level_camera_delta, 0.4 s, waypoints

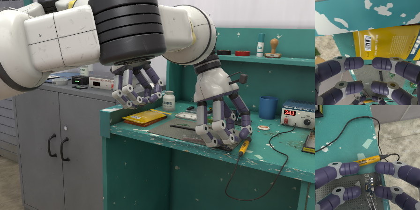R 239 338 885, 32 91 -27, -65 0 -76, 30, tips 29 -28 211, 29 28 211, -29 27 211, -29 -28 211. L -43 283 1109, 33 90 -27, 65 0 76, 15, tips 29 21 211, 29 -20 210, -29 -21 210, -29 20 210. Camera 354, 1 24 97, 100 -2 0

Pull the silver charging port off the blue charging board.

R498494492499500499490t500505500i500495500m500495501r500506500 L500500500500500500501t500500499i500499500m500500500r500501500
